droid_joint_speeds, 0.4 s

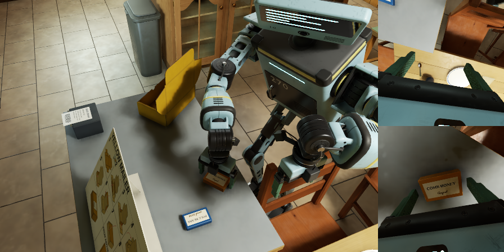R joints 119 -15 -99 38 -81 86 33, 590 85 26, -1 0 -100, -33 95 0, 110. L joints 138 50 -91 87 103 -105 -66, 536 327 216, 1 0 -100, -97 25 -1, 110. Torso joints 398. Base. Camera 1053 516 946, -43 -54 -72, -78 63 -1

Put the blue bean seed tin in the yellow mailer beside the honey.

[-0.03, 0.00, -0.01, -0.01, -0.01, -0.02, -0.01, 0.25, 0.00, 0.00, 0.00, -0.01, 0.00, 0.00, 0.00, 0.00, 0.000, 0.000, 0.000, 0.000]
